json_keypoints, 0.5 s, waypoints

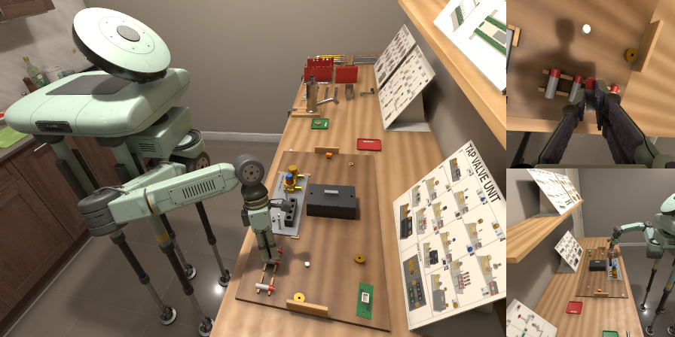R 564 -248 79, 20 -28 -94, 29 -90 33, 13. Base. Camera 723 -694 727, -28 75 -60, 96 26 -12
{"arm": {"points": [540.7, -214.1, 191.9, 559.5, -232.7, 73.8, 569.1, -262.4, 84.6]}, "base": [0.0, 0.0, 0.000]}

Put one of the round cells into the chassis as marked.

{"arm": {"points": [524.5, -206.2, 222.2, 553.2, -159.0, 114.7, 579.5, -164.9, 122.8]}, "base": [0.0, -0.1, 0.000]}
